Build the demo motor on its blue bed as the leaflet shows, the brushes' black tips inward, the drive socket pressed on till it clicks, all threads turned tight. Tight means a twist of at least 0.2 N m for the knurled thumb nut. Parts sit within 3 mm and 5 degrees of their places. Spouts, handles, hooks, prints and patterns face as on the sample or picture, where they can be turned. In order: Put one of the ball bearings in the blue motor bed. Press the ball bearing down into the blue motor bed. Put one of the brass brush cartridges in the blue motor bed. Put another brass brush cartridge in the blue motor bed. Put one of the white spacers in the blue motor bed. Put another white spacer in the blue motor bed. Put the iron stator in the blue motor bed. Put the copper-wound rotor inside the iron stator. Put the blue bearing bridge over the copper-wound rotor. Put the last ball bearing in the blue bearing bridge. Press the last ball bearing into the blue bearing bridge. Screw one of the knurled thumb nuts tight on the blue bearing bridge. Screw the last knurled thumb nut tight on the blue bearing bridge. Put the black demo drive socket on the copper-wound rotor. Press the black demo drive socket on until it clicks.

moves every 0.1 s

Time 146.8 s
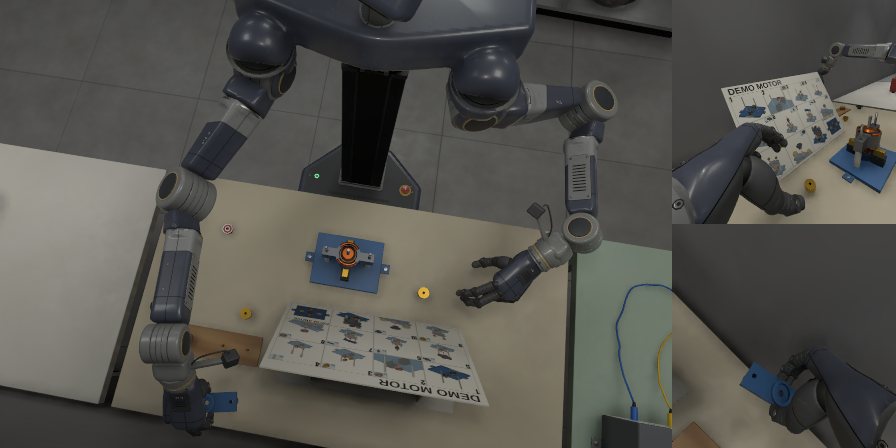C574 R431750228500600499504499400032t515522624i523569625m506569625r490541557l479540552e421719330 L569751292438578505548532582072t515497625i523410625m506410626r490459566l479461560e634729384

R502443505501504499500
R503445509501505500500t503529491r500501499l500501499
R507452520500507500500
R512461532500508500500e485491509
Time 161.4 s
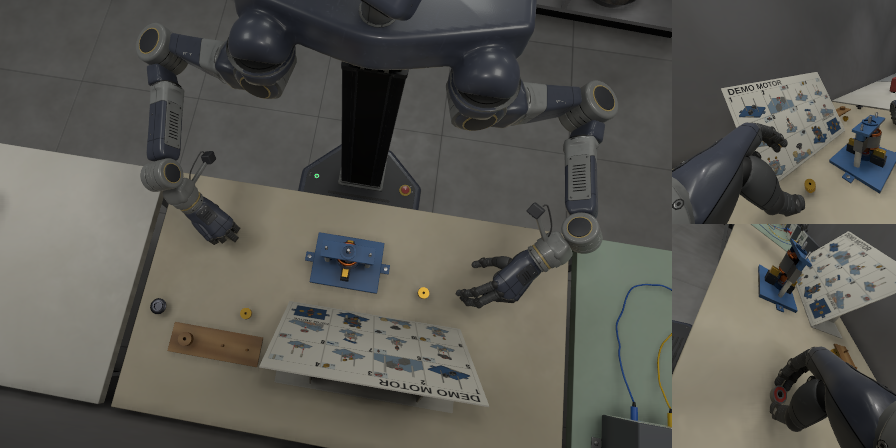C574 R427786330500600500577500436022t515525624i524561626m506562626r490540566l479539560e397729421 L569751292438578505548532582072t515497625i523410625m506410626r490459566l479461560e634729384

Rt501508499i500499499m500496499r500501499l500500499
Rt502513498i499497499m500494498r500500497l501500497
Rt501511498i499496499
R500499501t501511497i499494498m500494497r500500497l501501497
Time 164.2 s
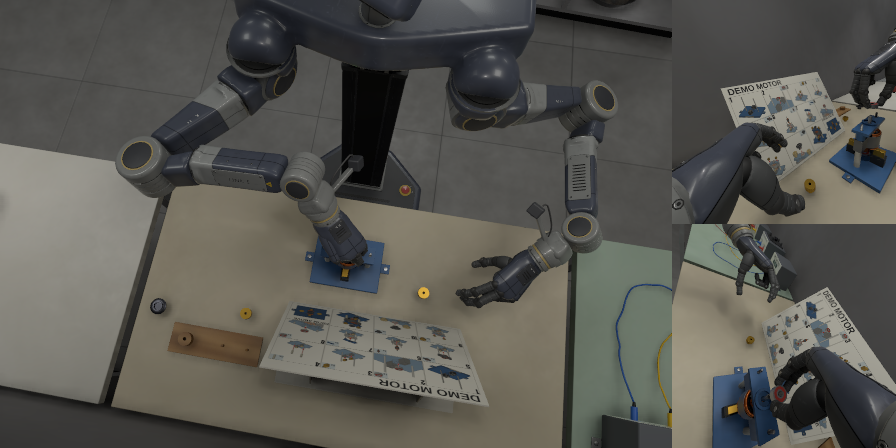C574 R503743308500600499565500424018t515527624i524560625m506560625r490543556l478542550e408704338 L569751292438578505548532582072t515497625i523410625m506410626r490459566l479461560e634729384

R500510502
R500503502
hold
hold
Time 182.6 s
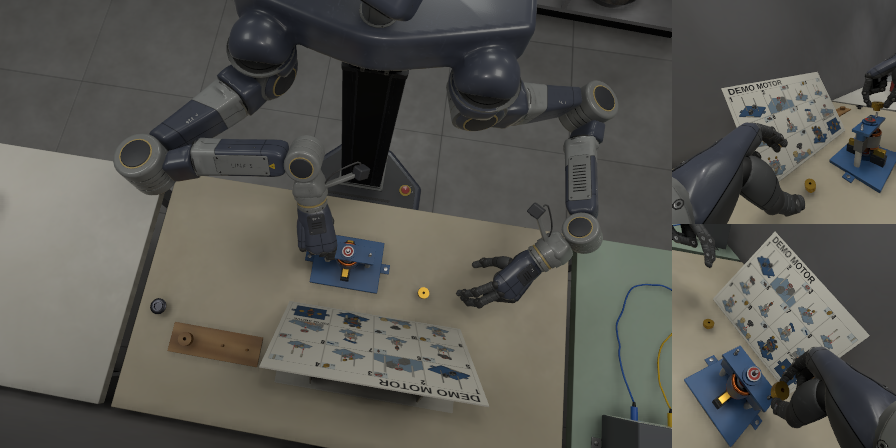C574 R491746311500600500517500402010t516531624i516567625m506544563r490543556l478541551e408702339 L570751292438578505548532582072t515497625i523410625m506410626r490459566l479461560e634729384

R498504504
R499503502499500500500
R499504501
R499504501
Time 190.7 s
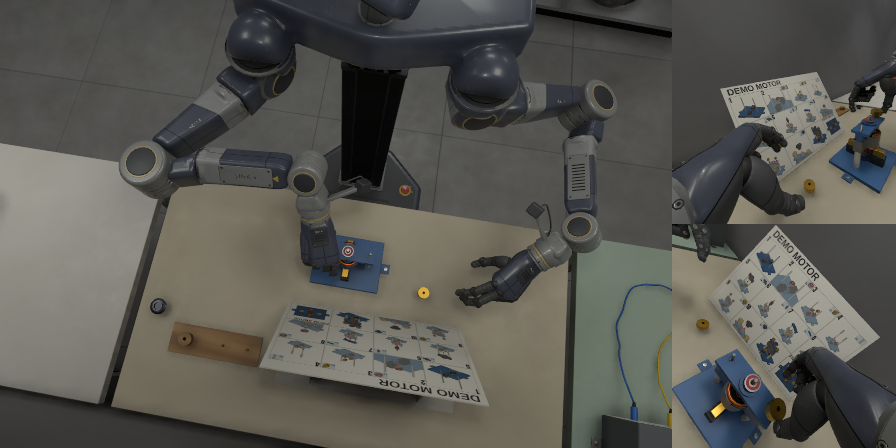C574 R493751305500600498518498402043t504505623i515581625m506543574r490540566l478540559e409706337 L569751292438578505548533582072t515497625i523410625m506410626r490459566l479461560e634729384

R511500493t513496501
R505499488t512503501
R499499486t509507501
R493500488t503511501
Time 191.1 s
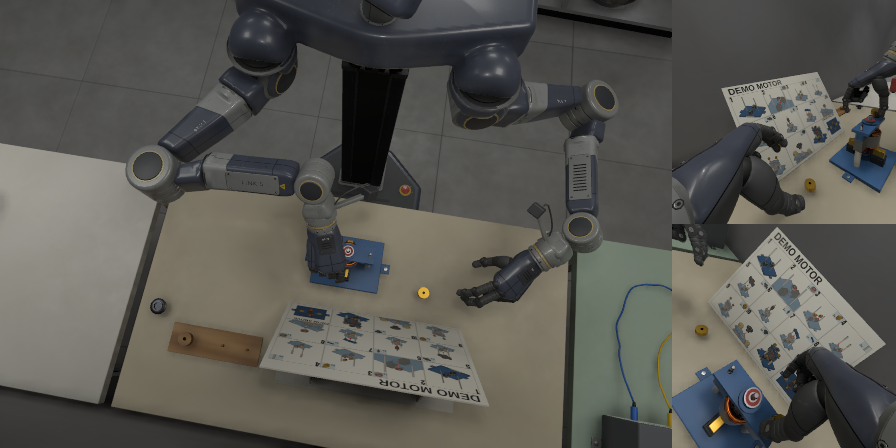C574 R496751301501600499518499402047t522500624i515581625m506543574r490540566l478540559e412706335 L570751292438578505548533582072t515497625i523410625m506410626r490459566l479461560e634729384

R488500492t499513501e490497508
R485500496t494514500
R484500502t490513500
R484500506t488512500
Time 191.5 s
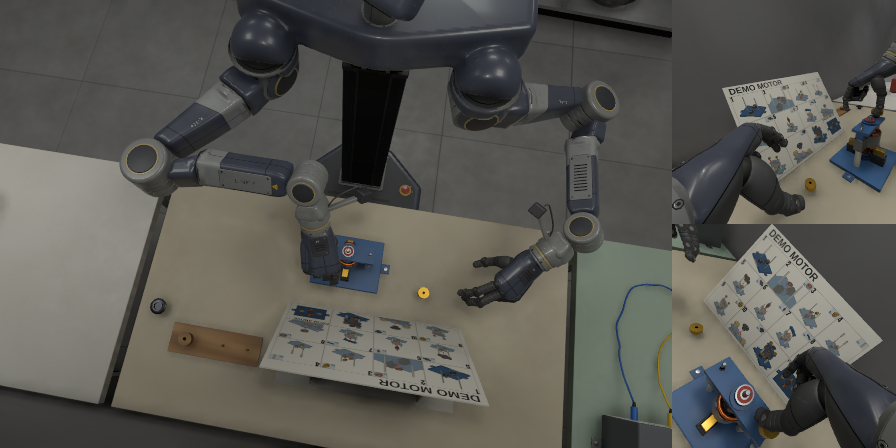C574 R493751301501600499517498402036t532512624i515581625m506543574r490540566l478540559e408706338 L570751292438578505547533582072t515497625i523410625m506410626r490459566l479461560e634729384

R487500508t482510500
R490501510t484505500
R495501510t478501500
R499501509t476496500
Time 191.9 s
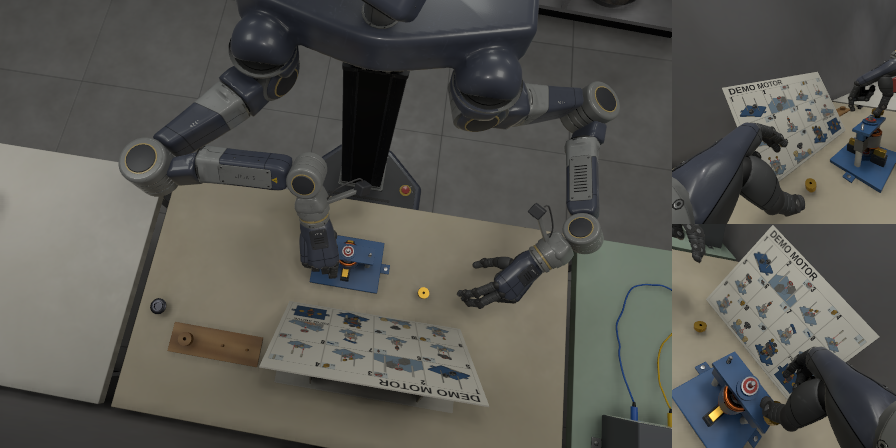C574 R493751304501600498517498401023t530524623i515581625m506543574r490540566l478540559e408706339 L570751292438578505548532582072t515497625i523410625m506410626r490459566l479461560e634729384

R498501507t476491501
Rt477489500
Rt478492499
Rt483499498
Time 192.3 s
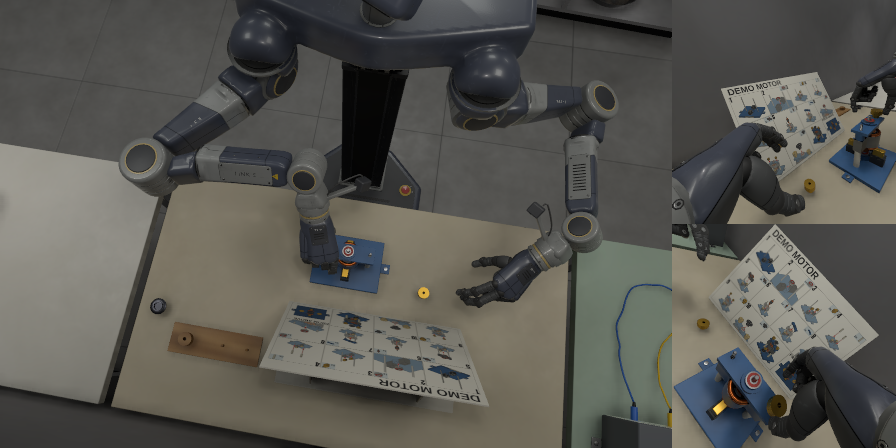C574 R492751306500600498517498401038t506509623i515581625m506543574r490540566l478540559e408706338 L569751292438578505548533582072t515497625i523410625m506410626r490459566l479461560e634729384

Rt492503499
R502499500t499502500
R507499500t509502502
R510500498t513502502
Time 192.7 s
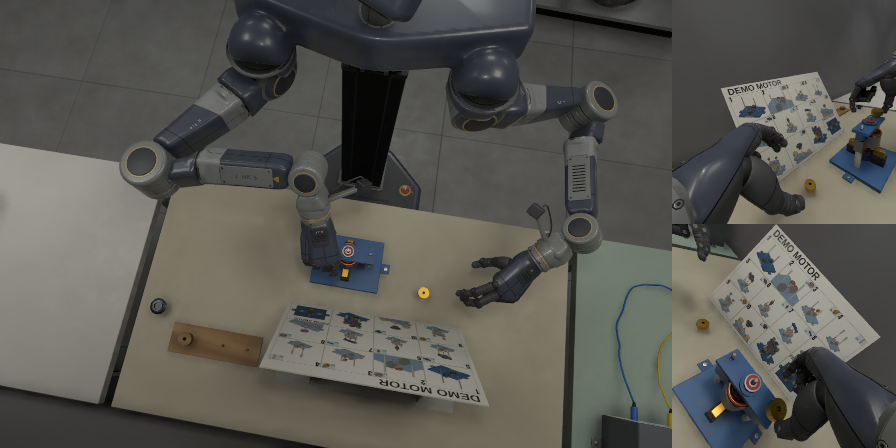C574 R493751305500600498518498402039t501509623i515581625m506543574r490540566l478540559e409706337 L569751292438578505548532582072t515497625i523410625m506410626r490459566l479461560e634729384

R510500494t516504502
R508500489t516509501
R502500486t511514501e503496498
R495500486t505516500e497496503
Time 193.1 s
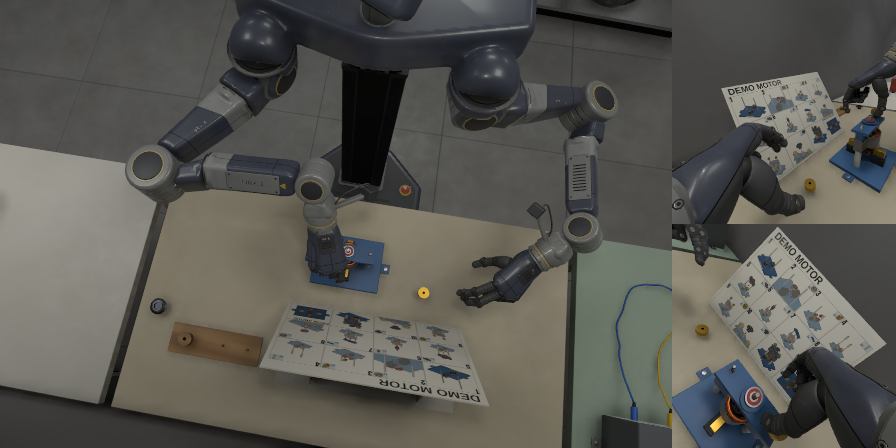C574 R496752301500600498518498402036t522511625i515581625m506543574r490540566l478540559e412705335 L570751292438578505548532582072t515497625i523410625m506410626r490459566l479461560e634729384

R489500491t500512500e493501507
R486499498t497506499e489502510
R485499504t495501500
R487500509t492496500
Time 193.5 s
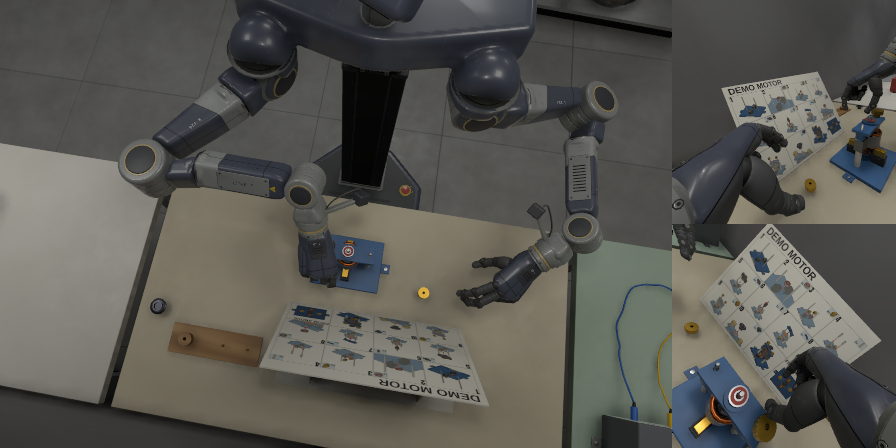C574 R492751299501600498517498402023t524524623i515581625m506543574r490540566l478540559e408706338 L570751292438578505548532582072t515497625i523410625m506410626r490459566l479461560e634729384

R492501513t490491501
R496501515t490485501
R501502517t491480502
R504502517t493474502
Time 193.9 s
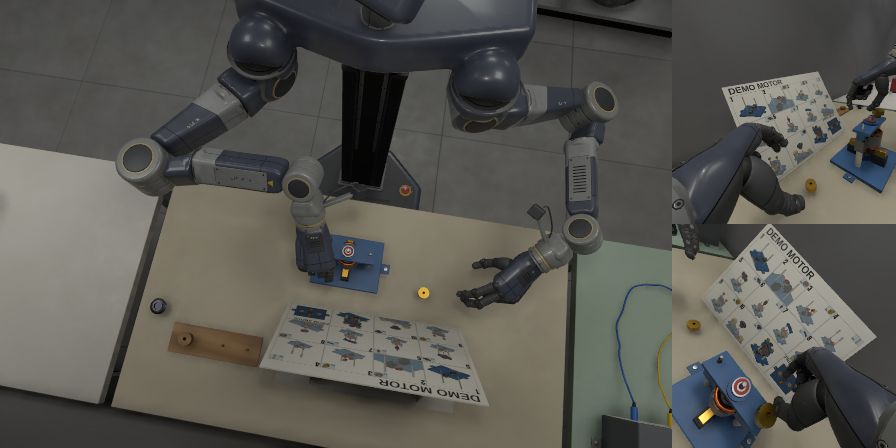C574 R491751302501600497517497401014t513534621i515581625m506543574r490540566l478540559e407706340 L570752291438578505548532582072t515497625i523410625m506410626r490459566l479461560e634729384

Rt496469502
R502502512t500463502
Rt502459502
Rt505456501
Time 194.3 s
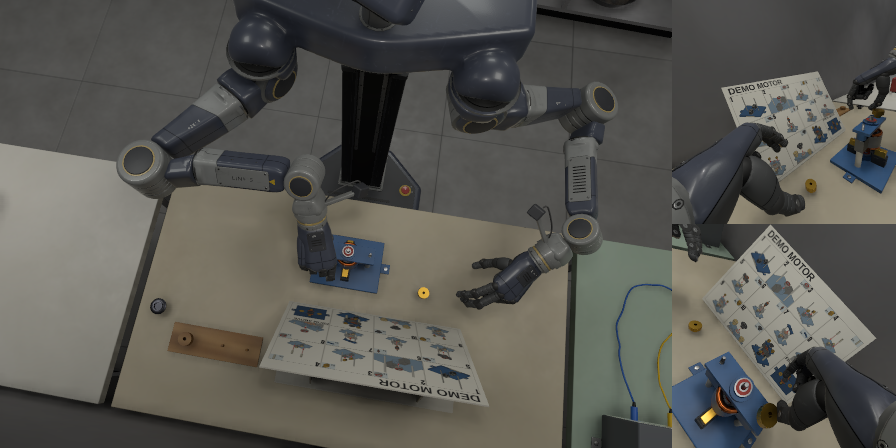C574 R491750302500600497517497402018t507529622i515581625m506543574r490540566l478540559e407705339 L570752291438578505548532582072t515497625i523410625m506410626r490459566l479461560e634729384

Rt509454499
R501505513t512455498
Rt516466497
Rt504508501
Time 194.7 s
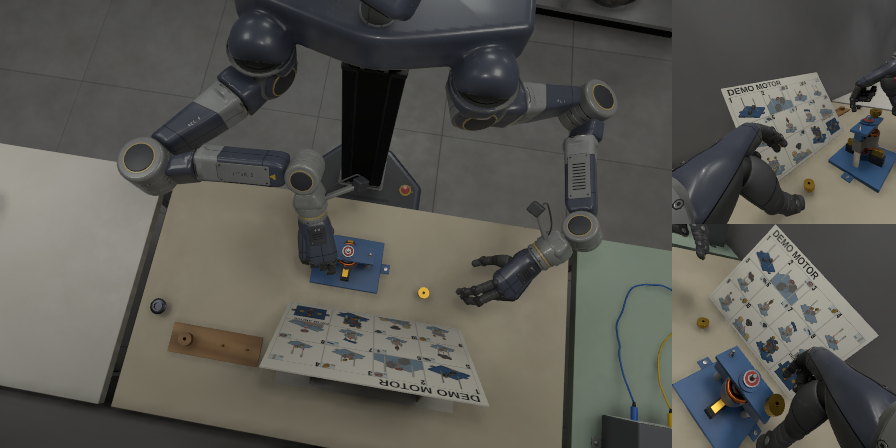C574 R491751306500600498518498402062t518485621i515581625m506543574r490540566l478540559e407706339 L569751293438578505548533582072t515497625i523410625m506410626r490459566l479461560e634729384

Rt498523503
Rt497523502
Rt498514501
hold
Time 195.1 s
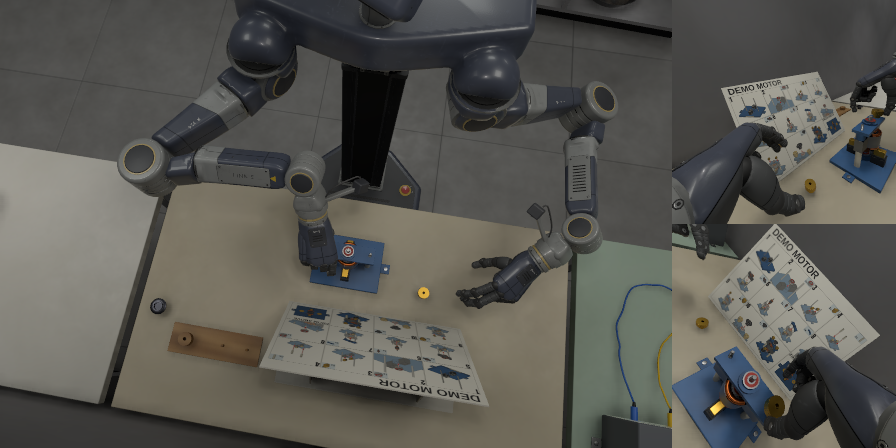C574 R491752305500600499518498402041t516506624i515581625m506543574r490540566l478540559e408706339 L569751292438578505548532582072t515497625i523410625m506410626r490459566l479461560e634729384

Rt499508500
R499499499t499501500i500497500
R497500485t499499500i500495500
R493499470t500499500e499499502
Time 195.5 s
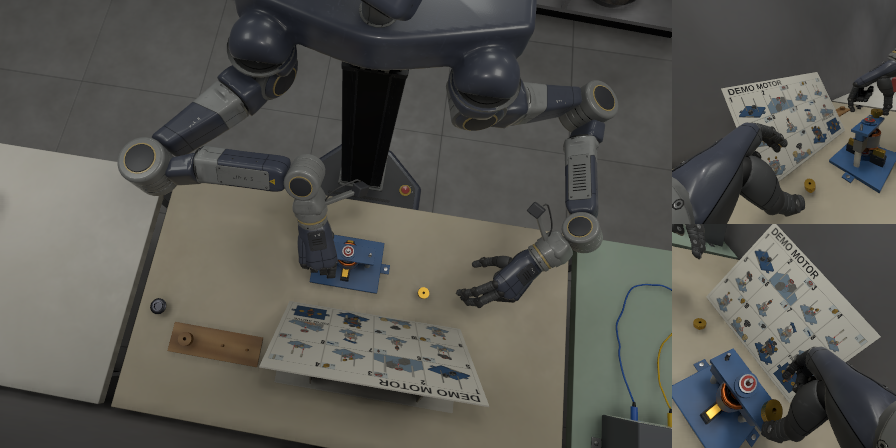C574 R491752302500600499518499402049t518496624i515578625m506543574r490540566l478540559e407706339 L570751292438578505548533582072t515497625i523410625m506410626r490459566l479461560e634729384

R493495473t499503500i500495500e497495502
R494490481498499499500t496512501i501498500l501499500
R496488486500494495500t494521502i501494499m500500499r500501498l501500499
R498488490502489491500t498525502i501490498m500500497r500500497l501500497
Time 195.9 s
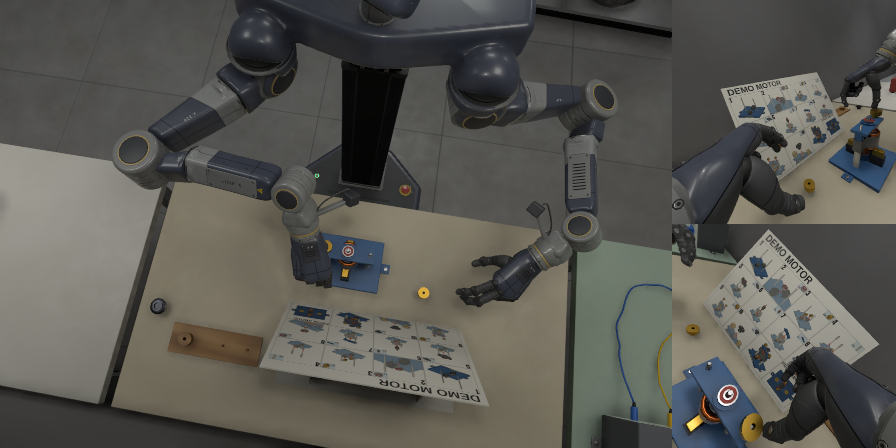C574 R489749297503600499522498402044t514500624i515574625m506543573r490540565l479539559e405706342 L569751293438578505548533582072t515497625i523410625m506410626r490459566l479461560e634729384

R499491499503486490500t501519500i501488498m500500497r500500497
R499490505503486489500t501514499i501489498m500500497r500500497l500500498
R498490507504486489500t500498500i499507502m500500502r500500502l500500502
R498491506504486489500t500502500m500501504r500500504l500500503
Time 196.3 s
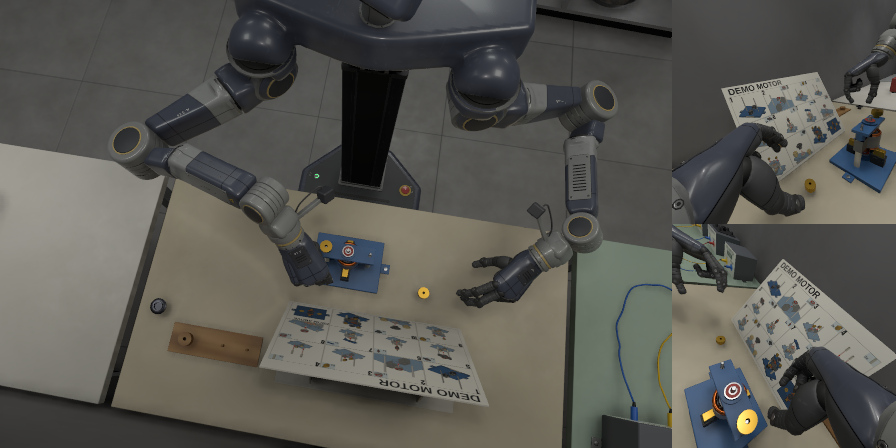C574 R490745297518598507542499409020t516518624i516564624m506543570r490540563l479539557e399712350 L570751292438578505548533582072t515497625i523410625m506410626r490459566l479461560e634729384

R499494505505486489500t500502500m500500502r500500502l500500502
R499496505506485490500t500505500m500500502r500500501l500500501e498516509
R500497506506485490500m500500501e501515505
R500497509507485491500
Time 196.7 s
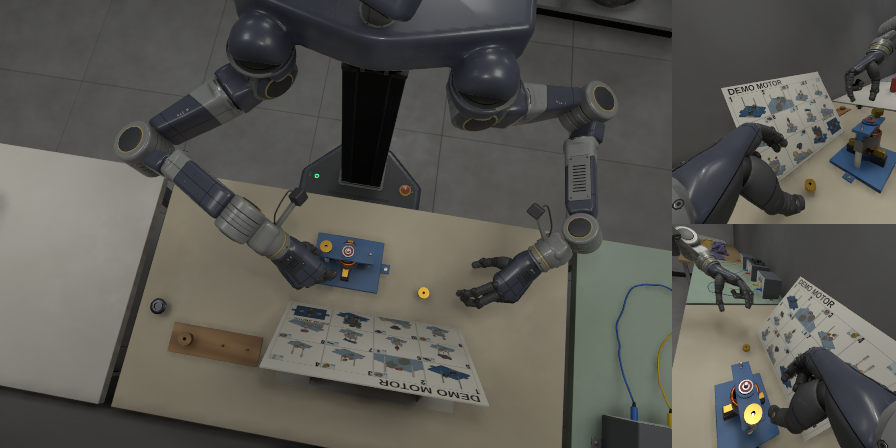C574 R490743300532592522562498422023t515520624i515573626m506543574r491540566l479539559e398719355 L569751292438578505548532582072t515497625i523410625m506410626r490459566l479461560e634729384

R500498510508485492500
R501500510508485492500
R501502509509485493500
R501502508509485494500
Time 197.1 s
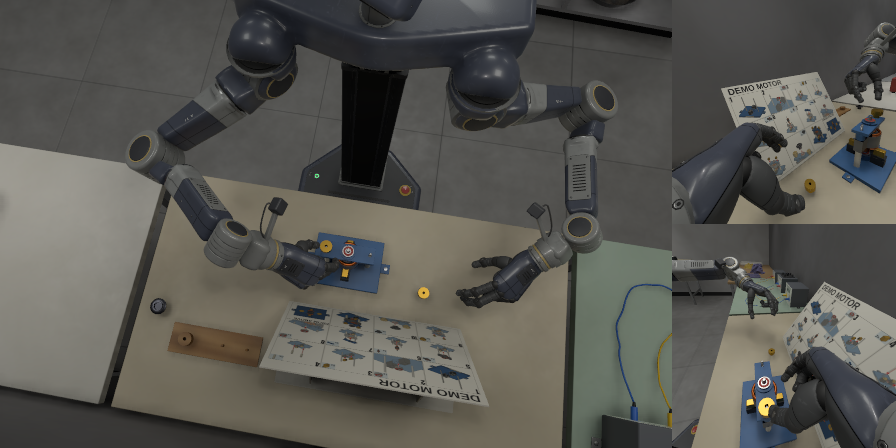C574 R490742305534584541578499438023t515520625i515573626m506543574r491540566l479539559e401726353 L569751292438578505548532582072t515497625i523410625m506410626r490459566l479461560e634729384

R501503508510485494500
R501505507510485495500
R501506506510485495500
R501507505510485496500e515501483
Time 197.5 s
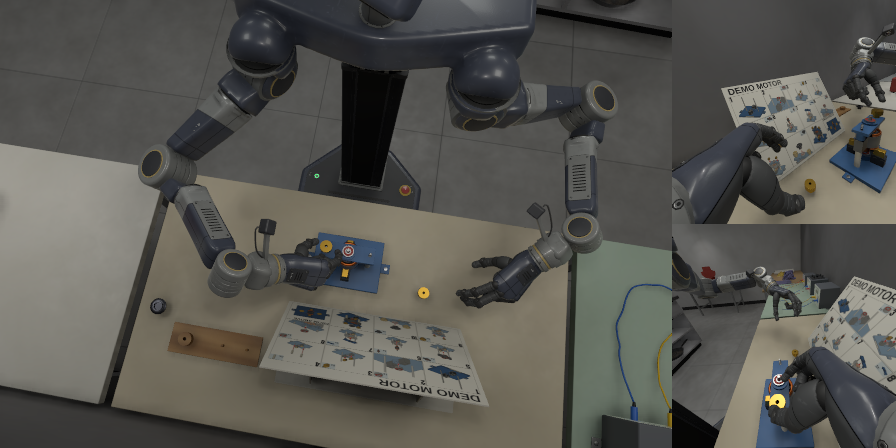C574 R491744308529574561590500457023t515520625i515573626m506543574r491540566l479539559e407729347 L569751292438578505548532582072t515497625i523410625m506410626r490459566l479461560e634729384

R501508503510486496500e517501482
R501509502511486497500e519501481
R502510502511486497500e522501480
R502510501510486498500
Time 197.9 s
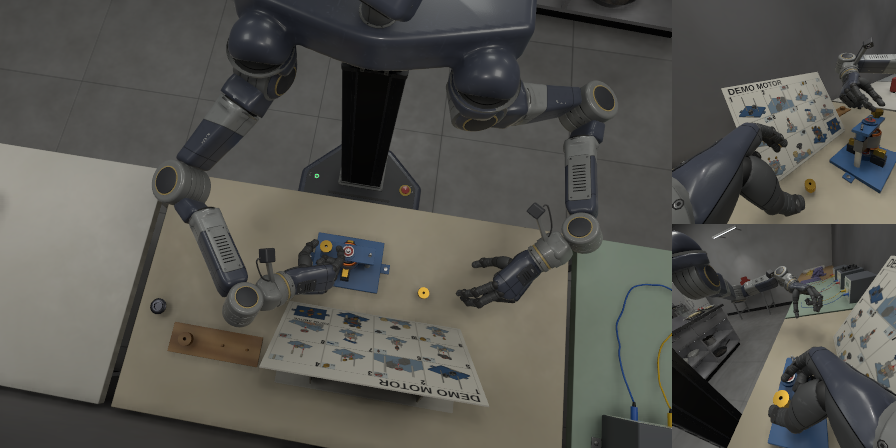C574 R491748309518561577597500478023t515520625i515573626m506543574r491540566l479539559e415730339 L569751292438578505548532582072t515497625i523410625m506410626r490459566l479461560e634729384

R501512501507490499500
R500512501503495499500
R499508502
hold
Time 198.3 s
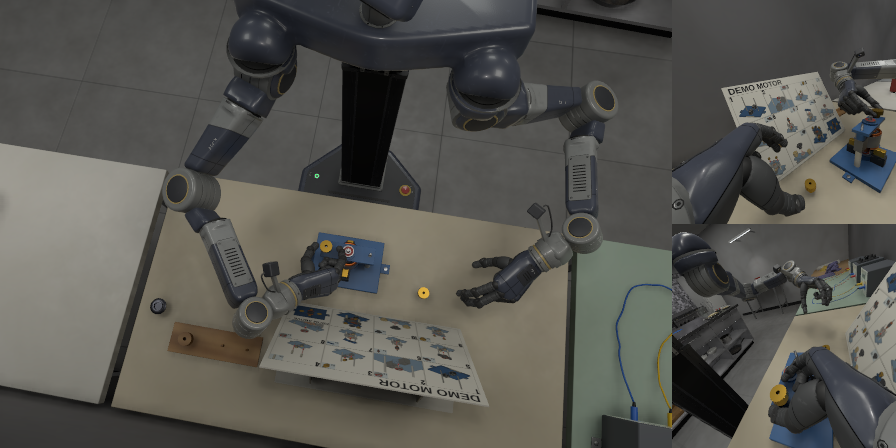C574 R491752309513557581599500485023t515520625i515573626m506543574r491540566l479539559e420731336 L570751292438578505548532582072t515497625i523410625m506410626r490459566l479461560e634729384

hold
R499500501
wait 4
R499500501
hold
R499499501
hold
hold
R499500502
hold
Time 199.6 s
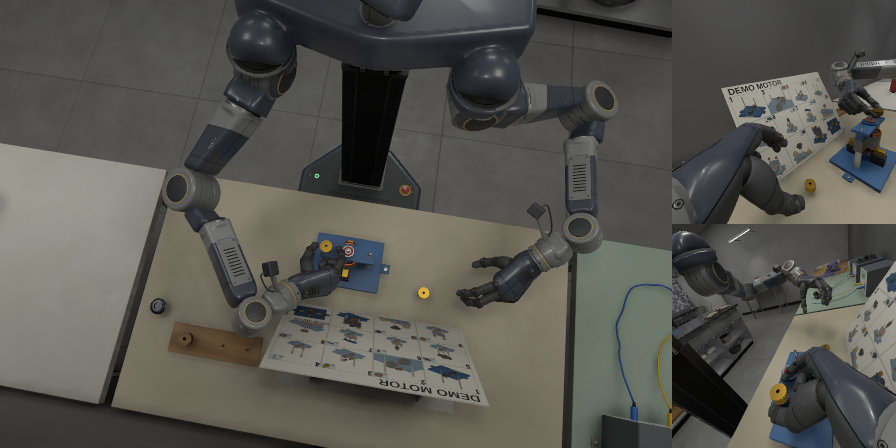C574 R491752309513557581599500485023t515520625i515573626m506543574r491540566l479539559e420731336 L570751292438578505548532582072t515497625i523410625m506410626r490459566l479461560e634729384

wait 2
Rt500505500i500494500
hold
Rt500505500i500494500
R499499502t500505500i500494500
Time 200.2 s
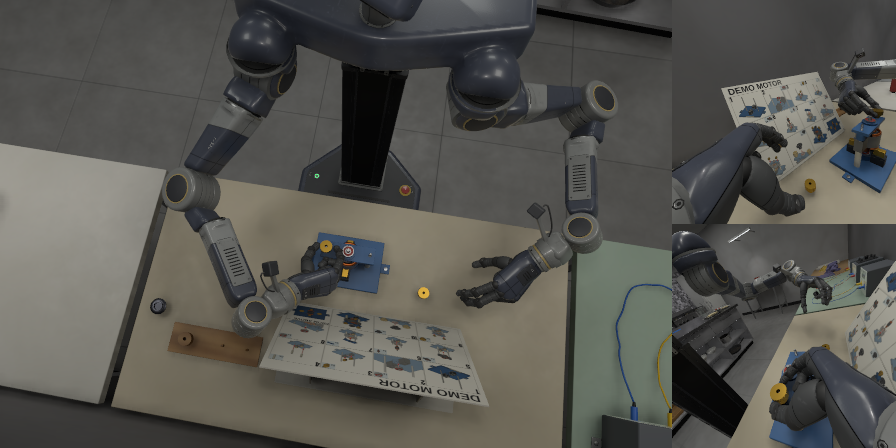C574 R491752309513557581599500485016t516525625i515568626m506543574r491540566l479539559e420731336 L570751292438578505548532582072t515497625i523410625m506410626r490459566l479461560e634729384

Rt499500500i500494500
Ri500494500
Rt501512497i502488496m500500499
Rt503527491i505475489m500500497r500500498l500500498
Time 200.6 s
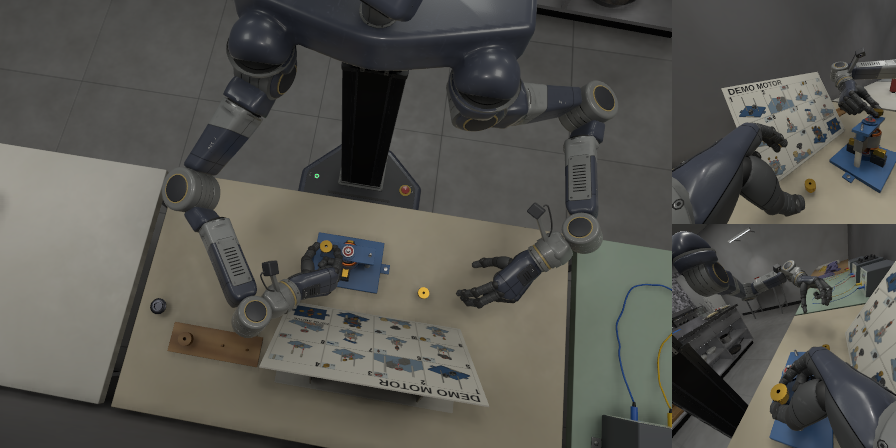C574 R491752309513557581599500485013t515526624i515563626m506543574r491540566l479539559e420731336 L570751292438578505548532582072t515497625i523410625m506410626r490459566l479461560e634729384

Rt504539483i507464480r500500497
R499499501500500500500t504538483m500500497l501500497
Rm500500497r500500497
Rm500500497r500500497l501501498
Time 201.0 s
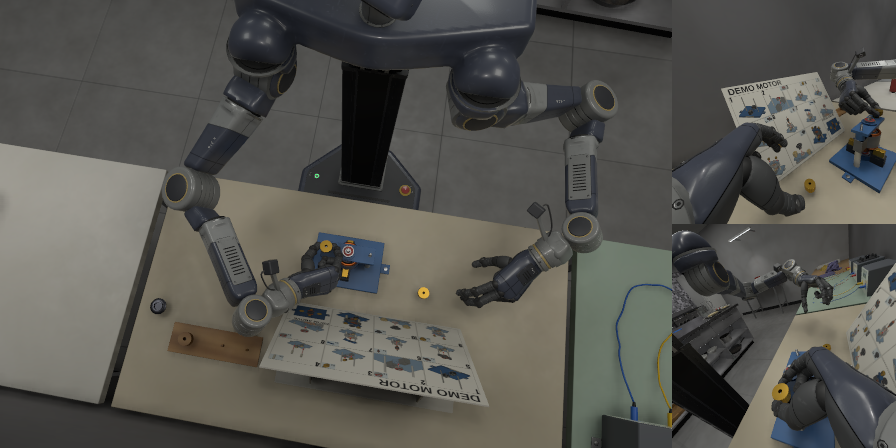C574 R491752310512557581599500485009t514528624i517562625m506543571r491540563l479539556e420731336 L569751292438578505548533582072t515497625i523410625m506410626r490459566l479461560e634729384

Rt506536484m500500497l500500498
Rm500500497r500500497l500500498
hold
Rt506537483m500500497r499501497l500501498
hold
R498500498500504500500
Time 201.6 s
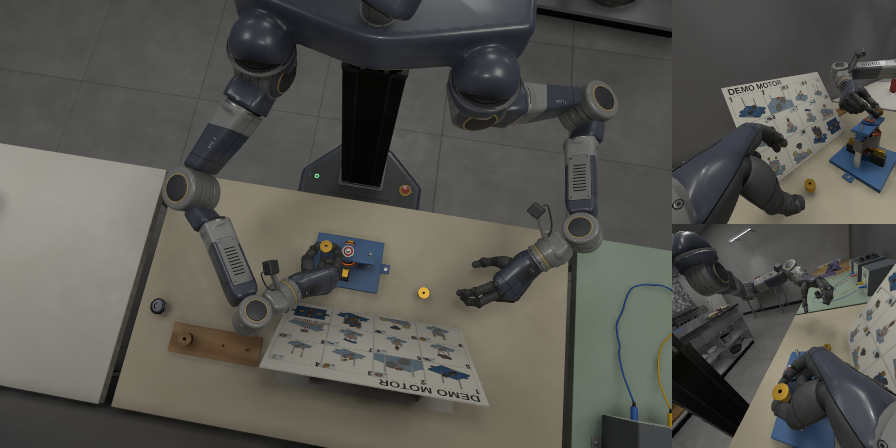C574 R491752310512557581599500485010t514528624i517562625m506544565r490540558l479541552e420731336 L569751292438578505548533582072t515497625i523410625m506410626r490459566l479461560e634729384

R497500498500511500500i506465482m500501498r500501499l500501499
R496500498500518500500e480507521
R495500498500521500500
R495500498500521500500t508536484r500502499
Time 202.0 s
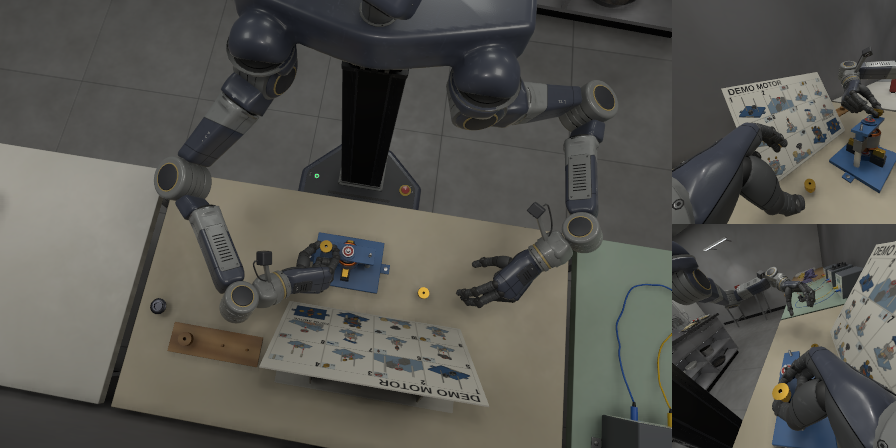C574 R491752310529557577593500464010t513529624i516563626m506545563r490541557l478542552e413735344 L569751292438578505548533582072t515497625i523410625m506410626r490459566l479461560e634729384

R495500499499521500500
R496500500499521500500
R496500501500521500500e485511531
R497500501500518500500e488508527
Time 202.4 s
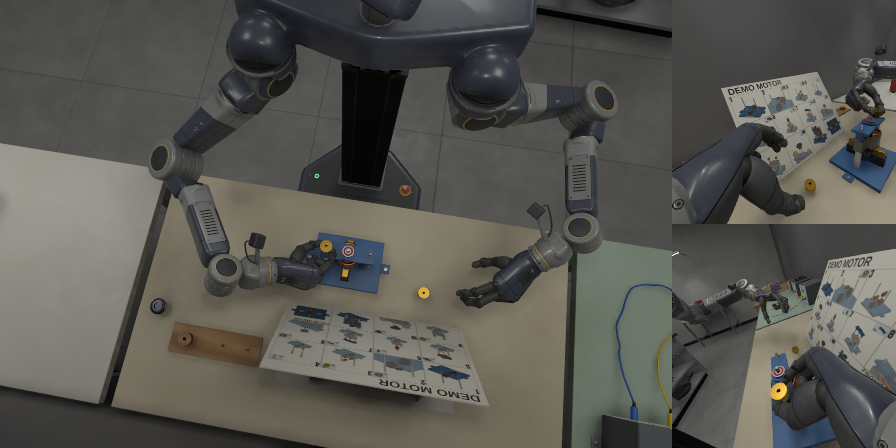C574 R490752309550557565579500439010t513529624i516563626m506545563r490543556l478542551e406740357 L569751292438578505548532582072t515497625i523410625m506410626r490459566l479461560e634729384

R498500501500510500500
hold
hold
R499500501500509500500
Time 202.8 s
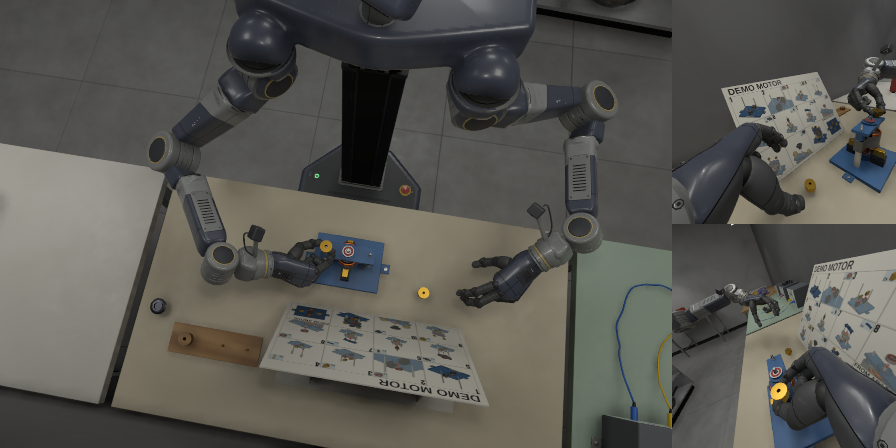C574 R490752310555557561574500433010t513530623i516564626m506545563r490543556l478542551e404741361 L569751292438578505548532582072t515497625i523410625m506410626r490459566l479461560e634729384

R498500503500518500500
R498500504499521500500t510535484i507464481l500500499
R498500503499519500500e494508532
R499500502500512500500
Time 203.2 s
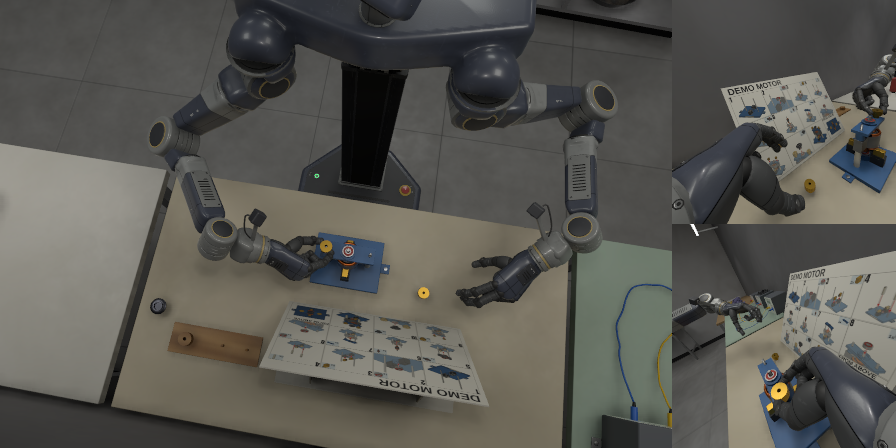C574 R490752310567558546557500418009t512530623i516564626m506545563r490543556l478542551e402745373 L569751292438578505548532582072t515497625i523410625m506410626r490459566l479461560e634729384

hold
hold
Rt509527490i504471488
Rt503510498i501490497
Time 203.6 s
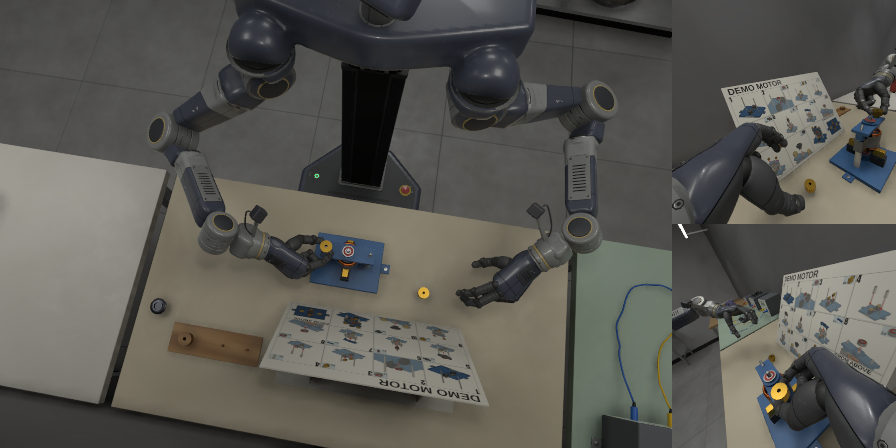C574 R490752310570557543552501414009t512530623i517564626m506545563r490543556l478542551e402745375 L569751292438578505548532582072t515497625i523410625m506410626r490459566l479461560e634729384

Rt500499500i499501500
Rt499498500i498502500
Rt500497500i499503500
Rt500497500i499503500
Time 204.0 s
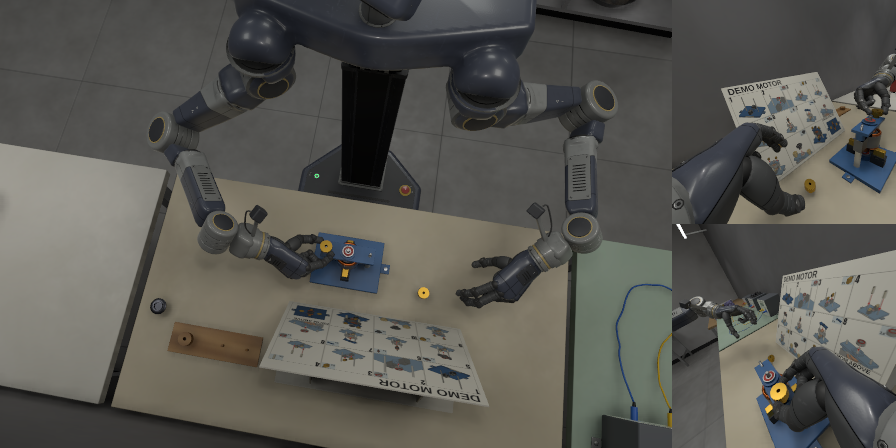C574 R490752310570557542551501414014t512527623i516567626m506545563r490543556l478542551e402745375 L569751292438578505548532582072t515497625i523410625m506410626r490459566l479461560e634729384

Rt502492500i499507499m500499505r500498504l501499503
Rt503493500i500505499m500498507r500499504l500499503
Rt503496501m500498507r500498507l501498506
Rt502500501i500501500m500500506l500499503
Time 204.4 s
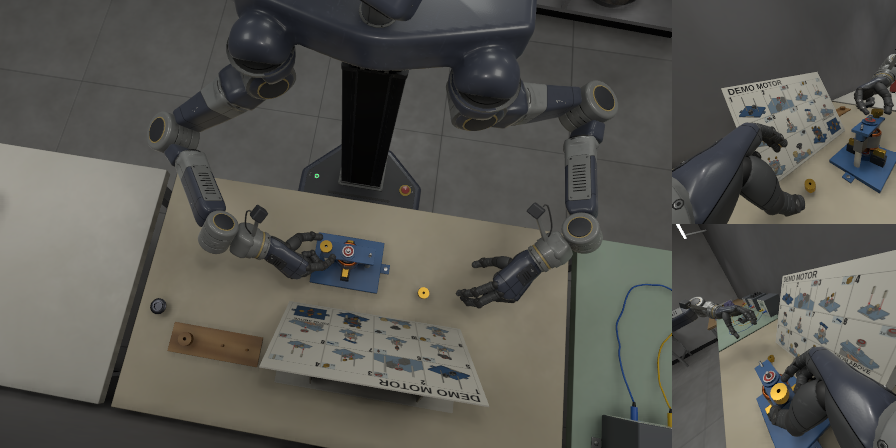C574 R490752310570557542551500414023t514519624i516573625m506542569r490541561l478540554e402745375 L569751292438578505548532582072t515497625i523410625m506410626r490459566l479461560e634729384

Rm500501504r500500503
Rt500501500m500501503r500500502l500500502
Rr500500502
hold
Rr500500501l500500502
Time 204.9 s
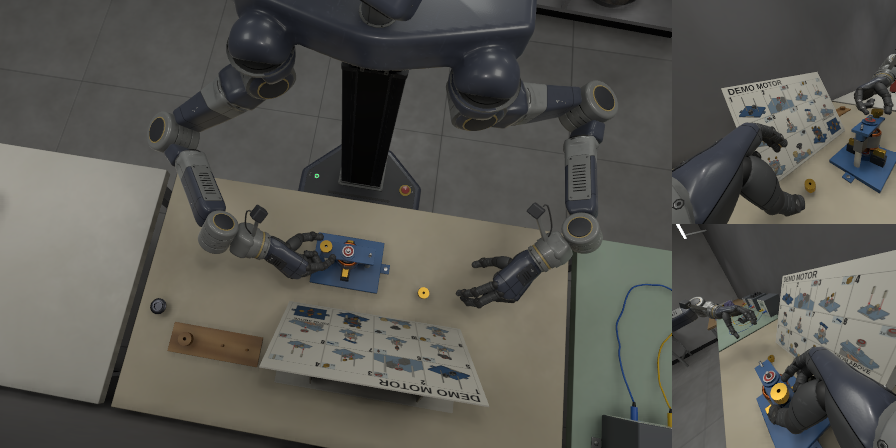C574 R490752310570557542551500414023t515521624i515573626m506543574r490541565l478539558e402745375 L569751292438578505548532582072t515497625i523410625m506410626r490459566l479461560e634729384

Rr500500501
Rl501500501 Lt500501500i499498500m499505499
Lt500506500i497493500m498523491
Lt500511499i494488499m499538473
Lt500513498i493488498m500537460
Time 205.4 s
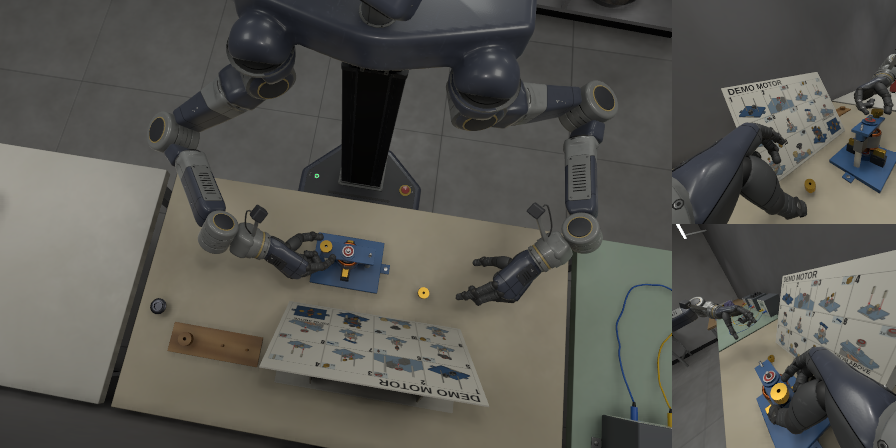C574 R490752310570557542551500414023t515521624i515573626m506543574r490541566l479539559e402745375 L569751292438578505548532582070t515503625i520402625m506435614r490459566l479461560e634729384

Li497492498m500522463
Li498497499m500508481
Li498499500m501502493
Lm501500495
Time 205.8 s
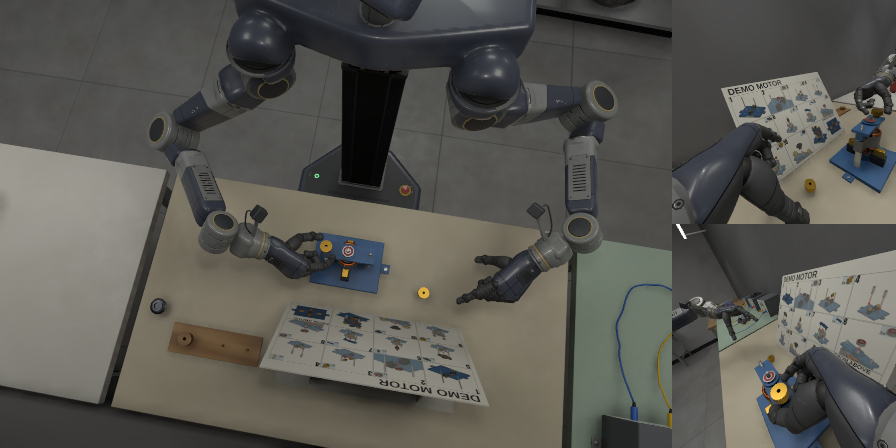C574 R490752310570557542551500414023t515521624i515573626m506543574r490541566l479539559e402745375 L569751292438578505548532582071t515512623i516394624m506457579r490459566l479461560e634729384

Li499500500
hold
Lm500500499
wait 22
R499493501 L496502501499501498500t500486502i500514502
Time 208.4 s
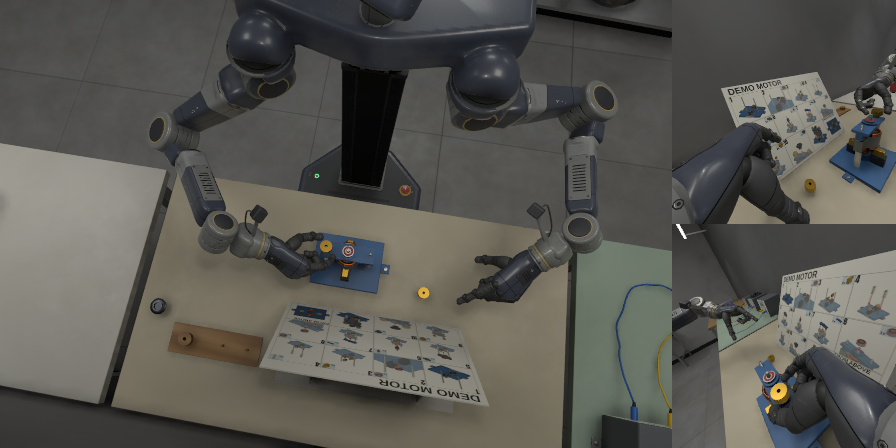C574 R490752310570557542551501414023t515521624i515573626m506543574r490541566l479539559e402745375 L569751292438578505548532582071t515511623i515395624m506456575r490459566l479461560e634729384

R499485501500501500500 L492505500499503495500t500482502i500517502
R499478502499501500500 L486509499498506491500t500484501i500515501
R497475502498502501500 L480512498497508487500t500489500i500511500
R484480504495506503500e489489513 L477515498497509485500t500488500i500511500
